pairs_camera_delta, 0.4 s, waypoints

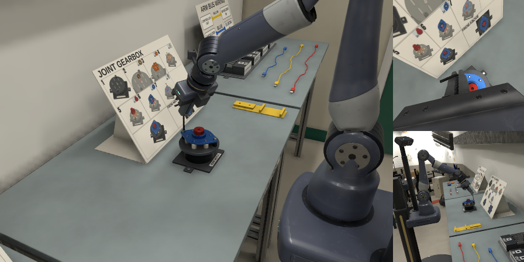R -35 -60 950, -32 51 80, 79 -31 52, 5. Base. Camera 584, 0 -86 -51

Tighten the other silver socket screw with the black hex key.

position x=-1 y=+1 z=+1 rotation rx=-0.1 ry=+7.8 rz=+4.6 grip=-5 | base forward=+0 left=+0 turn_left=+0.0
